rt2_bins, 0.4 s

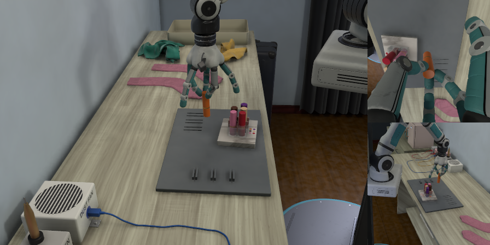R 441 317 958, 0 1 -100, 83 -56 0, 14, tips 0 -14 145, 89 -29 145, 9 12 146, -8 13 145, -89 -29 145. Camera 0 1263 1435, 42 -77 -48, -89 -46 -3

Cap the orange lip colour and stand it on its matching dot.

0 94 71 141 128 127 119 255 128 128 128 128 128 128 128 128 128 128 128 128 128 128 128
